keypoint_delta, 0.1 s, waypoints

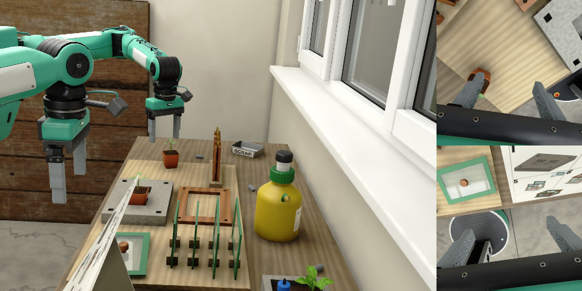R -241 324 709, 0 100 0, 2 0 -100, 110. L -141 421 1289, 0 100 -1, -77 0 -63, 75. Base. Camera 567, 2 32 95, 100 -6 0

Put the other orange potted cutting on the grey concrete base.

R500500500500501499500500499 L512501567487500521513500480 B500500500
